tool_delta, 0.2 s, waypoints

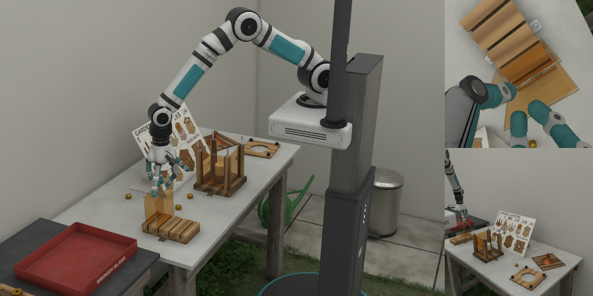R -213 876 1679, -1 100 -1, -90 0 45, 19, tips 0 -17 147, 113 -36 129, 10 14 147, -10 14 147, -109 -36 132. Base. Camera 1073, 0 41 91, 100 1 0

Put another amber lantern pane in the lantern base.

R500499529500500500501t500500500i500500500m501501500r500501500l497499496 B500500500
